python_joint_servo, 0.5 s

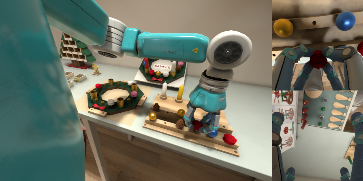R joints 101 56 -73 74 -74 104 133, 521 -255 406, 0 0 -100, 0 100 0, 126, tips 0 -73 123, 72 0 123, 0 72 123, -72 0 123. L joints 48 40 -58 103 -119 93 48, 413 180 50, -1 1 -100, 96 -28 -1, 24, tips 0 19 122, 18 0 123, 0 -19 123, -20 0 122. Torso joints 553. Base. Head 57 31. Camera 126 75 313, 47 72 -51, 83 -55 0
right.servo_j([1.762, 0.970, -1.265, 1.298, -1.292, 1.820, 2.314])
right.gripper.move(0.126)
right.move_thumb(0.000, -0.073, 0.123)
right.move_index(0.072, 0.000, 0.123)
right.move_middle(0.000, 0.072, 0.123)
right.move_ring(-0.072, 0.000, 0.123)
left.servo_j([0.833, 0.690, -1.011, 1.792, -2.077, 1.620, 0.836])
left.gripper.move(0.024)
left.move_thumb(0.000, 0.019, 0.122)
left.move_index(0.018, 0.000, 0.123)
left.move_middle(0.000, -0.019, 0.123)
left.move_ring(-0.020, 0.000, 0.122)
torso.move(0.553)
base.move(0.000, 0.000, 0.000)
head.move(0.988, 0.540)

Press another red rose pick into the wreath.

left.servo_j([0.766, 0.961, -0.912, 2.083, -1.954, 1.655, 0.768])
left.gripper.move(0.008)
left.move_thumb(0.000, 0.011, 0.119)
left.move_index(0.005, 0.000, 0.116)
left.move_middle(0.000, -0.004, 0.117)
left.move_ring(-0.006, 0.000, 0.116)
